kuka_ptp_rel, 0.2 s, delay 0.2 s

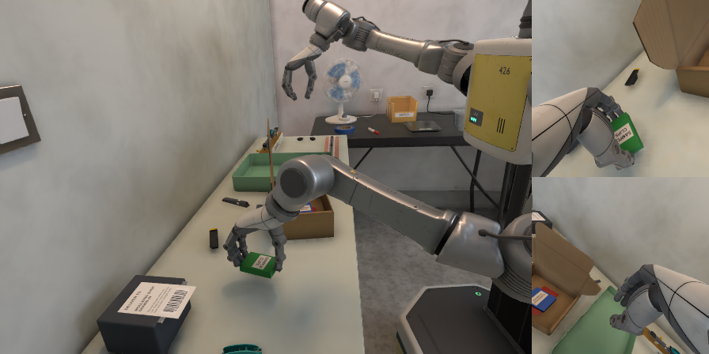R joints 93 71 -64 107 -101 82 -122, 597 -194 1105, 0 0 -100, 100 0 0, 24, tips 15 31 135, 25 71 135, 6 71 135, -11 72 131. L joints 41 46 -31 96 51 -69 16, 735 277 840, 2 0 -100, -91 41 -2, 68, tips 12 -9 134, 25 -92 135, 7 -92 135, -11 -93 131. Torso joints 643. Base. Camera 678 844 1257, 5 -93 -38, -100 -2 -9

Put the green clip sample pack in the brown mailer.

R: PTP_REL {A1 -0.07, A2 -0.03, A3 -0.03, A4 -0.13, A5 -0.01, A6 -0.07, A7 -0.10}
R: GRIP(23.7)
L: PTP_REL {A1 -0.65, A2 2.52, A3 1.17, A4 7.60, A5 7.38, A6 -1.89, A7 -5.06}
L: GRIP(52.8)
